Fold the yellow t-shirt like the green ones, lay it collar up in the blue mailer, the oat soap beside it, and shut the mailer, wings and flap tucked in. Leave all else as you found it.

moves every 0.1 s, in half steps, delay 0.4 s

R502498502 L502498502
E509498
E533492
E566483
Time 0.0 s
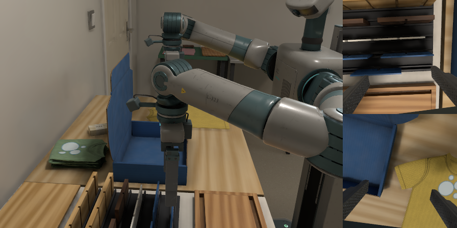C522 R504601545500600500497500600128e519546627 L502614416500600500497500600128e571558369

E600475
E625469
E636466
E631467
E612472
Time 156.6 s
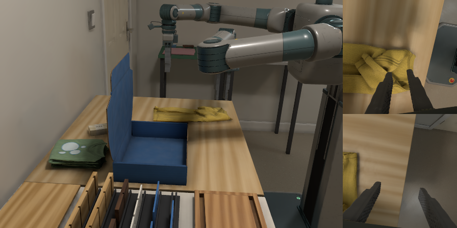C522 R502600645500600500506500600079e562537704 L559618595500600500596500527030e538555513

hold
L496492500
hold
hold
hold
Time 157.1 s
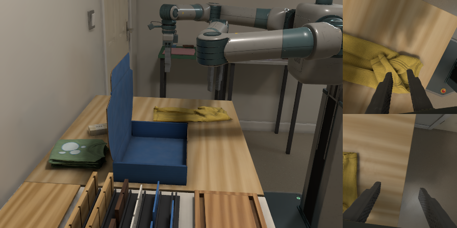C522 R502600645500600500506500600079e562537704 L552610598500600500589500546030e537549516

hold
L496504498500496500500
L490512499500492500500
L478524499500482500500
L468534500500476500500
L458544501500470500500
L454548499500468500500
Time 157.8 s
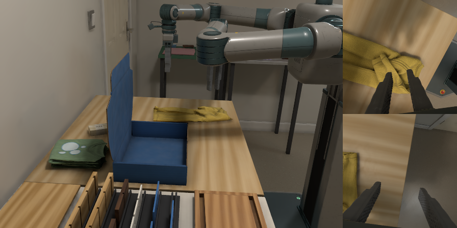C522 R502600645500600500506500600079e562537704 L551610599500600500588500548030e537549516

L454550499500468502500
L456546501502470502500
L464536500502474502500
L474526500500482502500
L488514499500488500500
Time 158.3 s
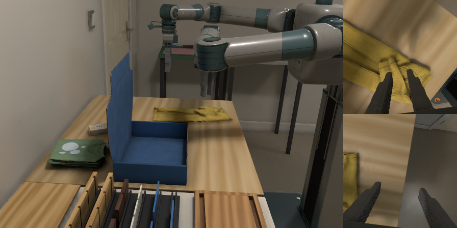C522 R502600645500600500506500600079e562537704 L544618599500600499578500563030e537553515

hold
hold
hold
L502504498
L502512498500500502497
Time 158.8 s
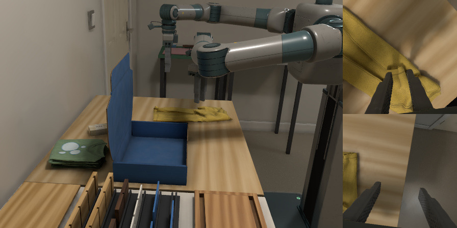C522 R502600645500600500506500600079e562537705 L537625599500600500567500574030e538558515

L502524498500500502497
L502534500
L504540500
L502540498
L502534498
L502526498
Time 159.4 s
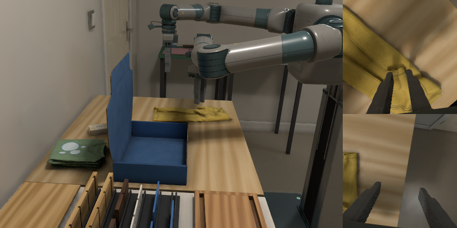C522 R502600645500600500506500600079e562537705 L537627599500600500567501574027e538559514

hold
hold
L502500498
Le498492500
hold
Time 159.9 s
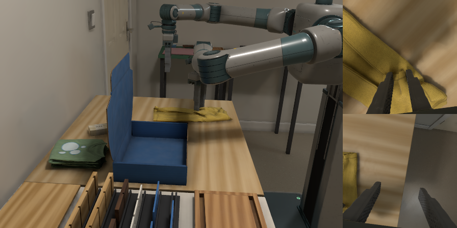C522 R502600645500600500506500600079e562537705 L537634599500600500567501574027e539564515

hold
hold
hold
hold
hold
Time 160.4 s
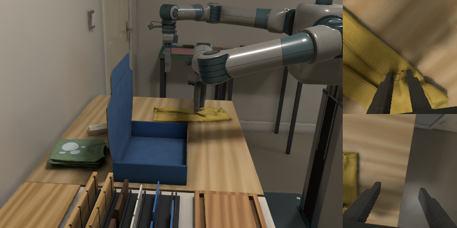C522 R502600645500600500506500600079e562537705 L537635599499600500567501574027e539564515

hold
hold
hold
L502502500
L504504500500500500495
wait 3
L502500498500500500496
hold
hold
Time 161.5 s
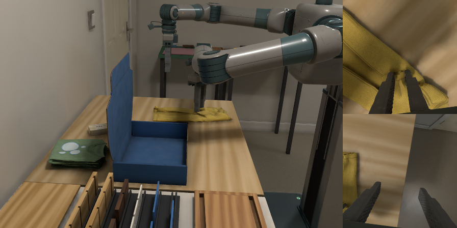C522 R502600645500600500506500600079e562537704 L538636599499600500567501574022e539564515

hold
L502498498500500500496
hold
hold
hold
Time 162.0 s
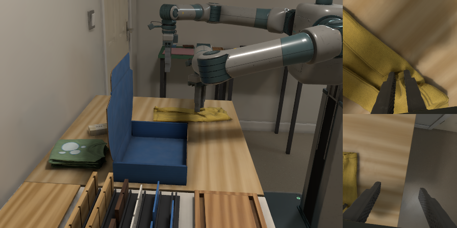C522 R502600645500600500506500600079e562537704 L538636599500600500567501574018e539564515

L502498498502500500495
hold
L504498498500500500495
hold
hold
hold
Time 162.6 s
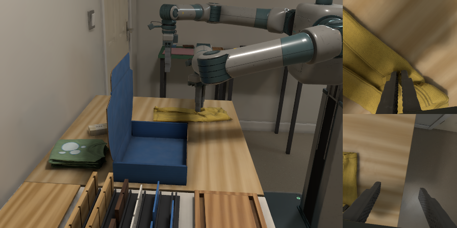C522 R502600645500600500506500600079e562537705 L538636599500600500567500574008e539564515

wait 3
L504496498
L504492498
L506484496
L506478496
L506474496
L506472496
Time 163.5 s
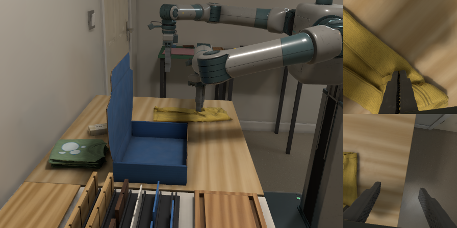C522 R502600645500600500506500600079e562537704 L538636599500600499567501574003e539564515

L506476498
L506482498
L504488498
hold
hold
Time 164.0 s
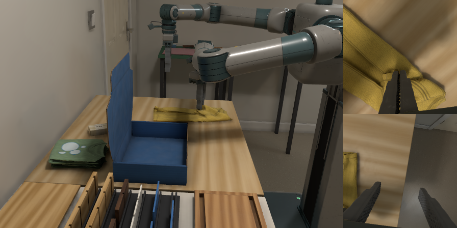C522 R502600645500600500506500600079e562537705 L539632598500600499567501574003e539562514

hold
hold
L504496496502502500500
L506492494502504500500
L509484487504506500500
L513478483504510502500
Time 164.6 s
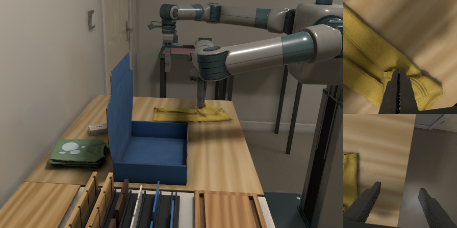C522 R502600645500600500506500600079e562537705 L539630598500600500567501574003e539561514

L517470477506512502500
L518466473508514501500
L520464471508516499500
L520462469508516499500
L522462470508516499500
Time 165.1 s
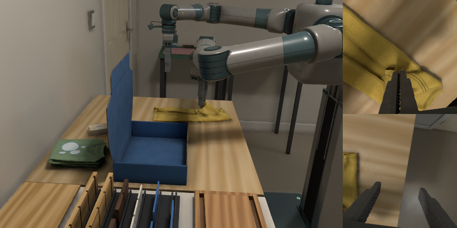C522 R502600645500600500506500600079e562537705 L540628596499600502570499572003e539560511

L520462471508516501500
L520464467510516501500
L520468463510514501500
L519470457510514501500
L517472457512512501500
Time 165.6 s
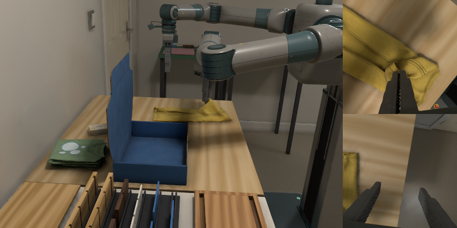C522 R502600645500600500506500600079e562537705 L544620591499600507577496564003e540557502

L517472457512512501500
L517472457512512501500
L517472457512512503500
L517474457512512503500
L515484457512510501500
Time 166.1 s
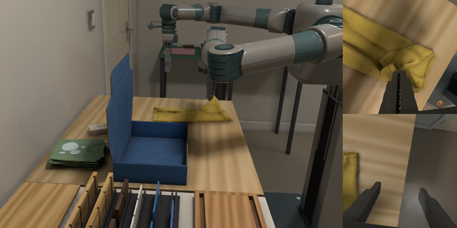C522 R502600645500600500506500600079e562537705 L547614583499599515583492555003e543555490

L513492457514508501500
L509506459514506501500
L507514459514504501500
L505522462514502501500
L505522462514500501500
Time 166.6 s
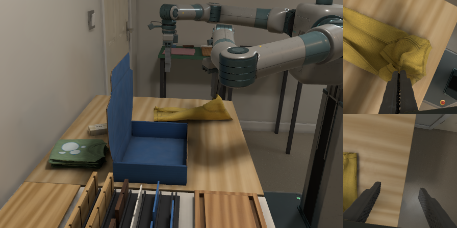C522 R502600645500600500506500600079e562537704 L550610574499597524587489548003e550554476

L506522464514500499500
L506520468512500499500
L504516476510500499500
L503510484
hold
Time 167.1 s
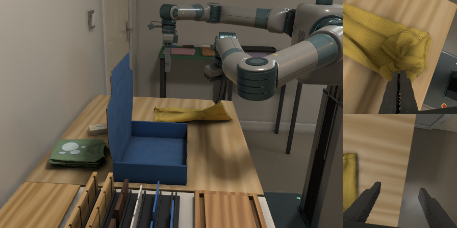C522 R502600645500600500506500600079e562537704 L551613566499594534588485545003e560558461

hold
hold
hold
R509500491500502500500
R519504481500504500493
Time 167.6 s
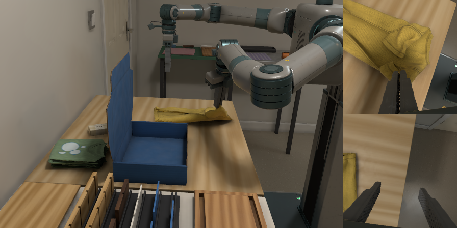C522 R502600644500600500506500600079e562537704 L552616562499592539588482544003e567561453

R536512462500508500500
R548518445500512500494
R561524430500514500500
R567526423500516500493
R569526419500516500500
R569526419498516500493
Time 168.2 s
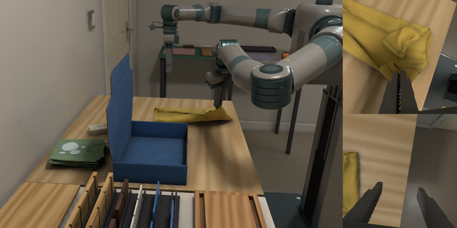C522 R504601642500600500508500600072e562537704 L552616562499592539588482544003e567561453

R571526419498518500500
R571528419498518500494
R571526419500518500500
R569526419500516500493
R571526419500516500500e474516446
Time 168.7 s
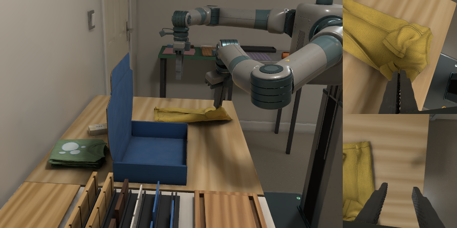C522 R516606627500600501519499598051e559540700 L552616562499592539588482544003e567561453

R569526419498516498494e476516445
R567526421498516500500
R565524428498516500500
R554522440500512500500
R539514457500510500500
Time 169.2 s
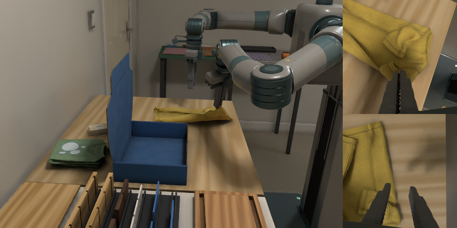C522 R530612610500600501531499595038e554544691 L552616562499592539588482544003e567561453

R522506476
R513502489498502498497
hold
R502498502
R502498502500500500500
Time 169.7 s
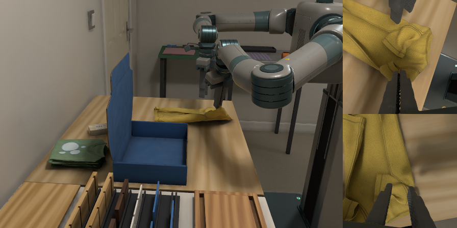C522 R542617596500600501540499591032e550547680 L552616562499592539588482544003e568560453

hold
R502498502
hold
hold
hold
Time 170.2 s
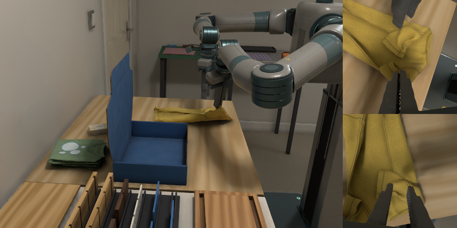C522 R543618595501600500541500591029e550548679 L552616562499592539588482544003e568560453

hold
R502498504
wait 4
R502500502500506500503
R502504504500512500508
R504508506500524500500
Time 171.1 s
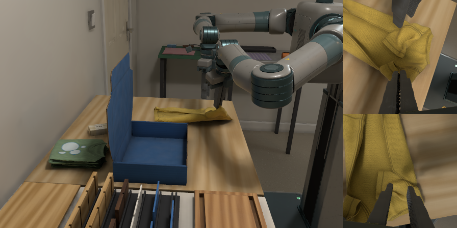C522 R543618595500600500541500591029e550548679 L552616562499592539588482544003e568560453

R507512510500534500514
R507514510500542500500
R507516512500546502521
R507516510500546502500
R507518510500548502506
R509518509498548500500
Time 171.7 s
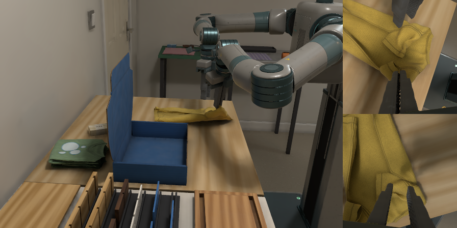C522 R543619596501600500554499584041e550549680 L552616562499592539588482544003e568560453

R509518511498548500506
R509516511500548500500
R507516512500548500506
R507516510500548500500
R507518510500548500506
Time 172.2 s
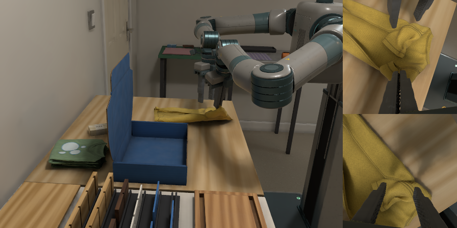C522 R544623598500600500578500562063e551552681 L552616562499592539588482544003e568560453

R507518510500548500500
R507518512500548500506
R509518511500546500500
R509520509500544500500
R506530506500530502500
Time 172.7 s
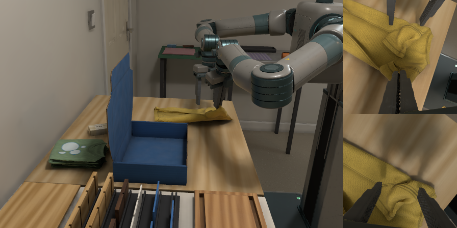C522 R546627600500600500595500532074e553556683 L552616562499592539588482544003e568560453

R504540504
R502540502500506500500
R502530502
R502518502
hold
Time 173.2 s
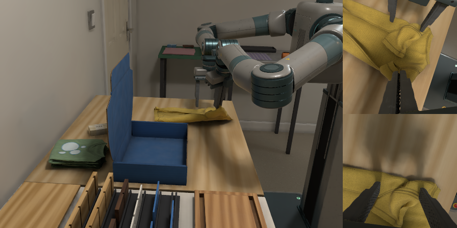C522 R547632601500600500600500504080e554561685 L552616562499592539588482544003e568560453

hold
hold
hold
hold
R502500502
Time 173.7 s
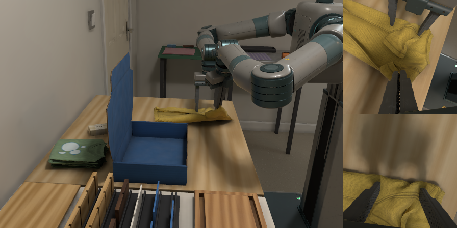C522 R547637601501600500600499502080e555565685 L552616562499592539588482544003e568560453

R502502502
hold
R502504502
R502504502
hold
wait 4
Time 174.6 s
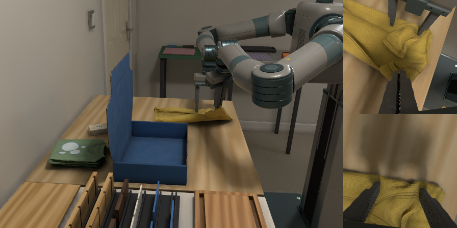C522 R547637601500600500600500502081e555565685 L552616562499592539588482544003e568560453

hold
R502502502500500500504
R504502502
R506502502500500500504
R508502501
R510502501500500500505
R510502501
R510502501500500500504
R510502501
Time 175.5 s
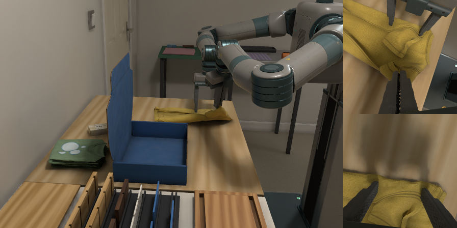C522 R547637601500600500600500502088e555565685 L552616562499592539588482544003e568560453

R510502501500500500505
R510502501
R510502501
hold
hold
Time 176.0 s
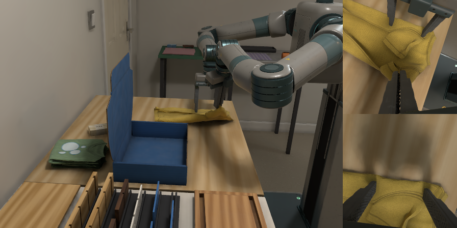C522 R548637601500600500600500502102e555565685 L552616562499592539588482544003e568560453

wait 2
R504498502
R504494502
R504484502 L502496502
R504472504500500500497 L502496504
R502460504 L502494506
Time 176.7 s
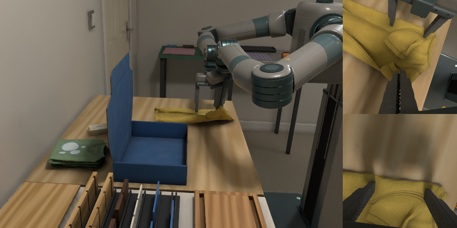C522 R549637601500600500600500502102e555566685 L552616562499592539588482544003e568560453

R500454504498500500492 L502494506498500500500
R487454509494500500493 L502494506
R469458516490500501491 L502494506
R453464523486500499500 L503492508496500500500
R446468528484500499482 L501490510
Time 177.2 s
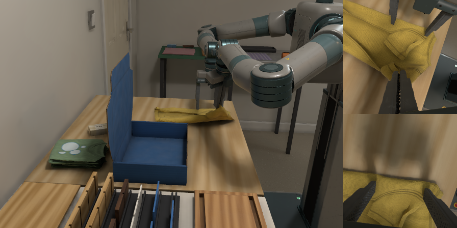C522 R550633602500600500600500502091e555564686 L552615562499592539588482544003e567560453

R442468530484500499500 L501488514492500501500
R440468530484500501490 L501484518490500501500
R440468530484500501500 L501482520490500501500
R440468530482500501490 L501482520490500501500
R440468530482500501500 L501482520490500499500
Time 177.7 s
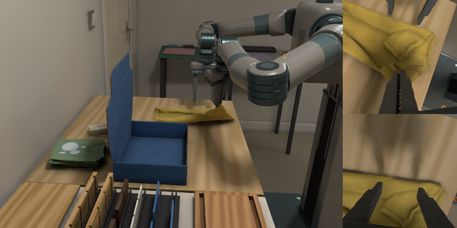C522 R542625605501600492600499502072e557559692 L552614564499593537588483544003e565559455

R440470528484500501495 L501482520490502499500
R437478520488500501500 L501480522490500499500
R434486506492500501497 L501482522490500501500
R430494497 L502492524490500501500
R429500491498500500496 L500504528490500501500
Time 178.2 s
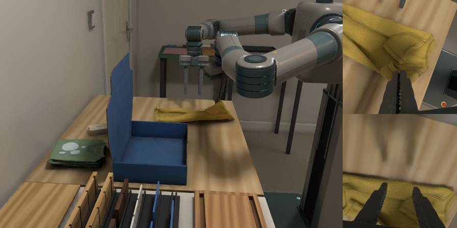C522 R529619611501598481600500502047e562557701 L551611567499595530588487546003e559556462

R429502489 L500514532490500501500
R429504489500500500496 L500520534490500501500
R429504487 L502522536490500501500
R429504487500500502496 L502522536490500501500
R429504487 L500522536492500501500
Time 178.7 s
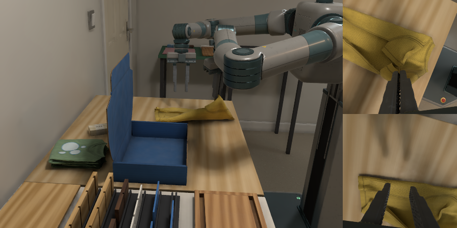C522 R515617612501597476600499503040e561557700 L551610572499597523588490547003e552554472

R431502487 L500522536492500501500
R437502488 L500522536490502501500
R449502489 L502522536490500501500
R467502492 L500524536490500501500
R482502495500502502497 L500528536492500501500
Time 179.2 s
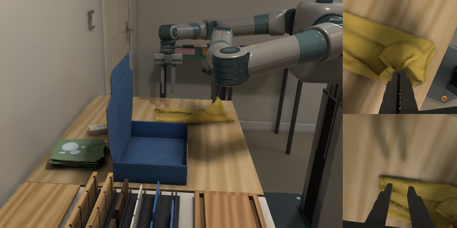C522 R500619609502597476600499503032e556557691 L551614580499599516588493547003e546555484

R494502496500500502497 L500530536492500501500
R498502498 L502534536492500501500
R500502498 L501534538492500501500
R500500496 L501536538492500501500
R500500496 L501536538492500501500
